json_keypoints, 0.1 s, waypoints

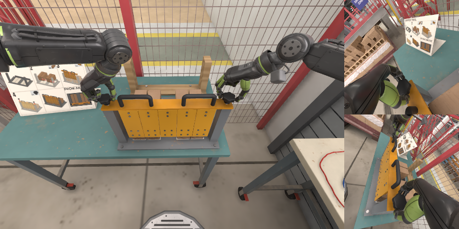R 504 -208 305, 0 -1 -100, 46 89 -1, 43, tips 15 18 124, 24 76 125, 6 76 125, -10 40 66, -21 39 60. L 496 242 306, 1 0 -100, -7 -100 0, 42, tips 15 -19 125, 24 -77 126, 6 -76 126, -10 -40 66, -21 -39 60. Base. Head 0 50. Camera 102 -1 683, 64 0 -77, 0 -100 0
{"right": {"points": [503.6, -205.8, 424.8, 489.6, -235.3, 305.2, 518.3, -179.7, 304.5], "thumb": [14.8, 18.4, 124.0], "index": [24.0, 75.8, 125.2], "middle": [6.4, 76.1, 125.1], "ring": [-10.2, 40.3, 66.1], "little": [-21.2, 39.3, 59.5]}, "left": {"points": [494.7, 242.1, 426.0, 493.7, 210.5, 306.1, 497.9, 272.8, 305.9], "thumb": [15.4, -18.9, 124.6], "index": [23.8, -76.7, 125.9], "middle": [5.9, -76.1, 125.5], "ring": [-10.1, -40.0, 65.8], "little": [-21.1, -38.9, 59.6]}, "base": [0.0, 0.0, 0.000], "head": [0.000, 0.872]}

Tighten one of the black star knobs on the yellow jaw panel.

{"right": {"points": [502.7, -206.1, 425.1, 486.5, -229.8, 305.2, 521.2, -185.8, 304.9], "thumb": [15.4, 23.8, 123.5], "index": [23.0, 71.6, 124.7], "middle": [6.4, 70.8, 124.2], "ring": [-10.2, 40.4, 65.2], "little": [-21.0, 39.2, 58.6]}, "left": {"points": [494.1, 241.0, 426.3, 489.6, 217.9, 306.3, 501.6, 263.0, 306.2], "thumb": [15.4, -22.7, 124.0], "index": [23.8, -71.4, 124.9], "middle": [5.9, -71.4, 124.7], "ring": [-10.2, -40.0, 65.7], "little": [-21.5, -38.8, 59.7]}, "base": [0.2, -0.3, 0.000], "head": [0.009, 0.868]}
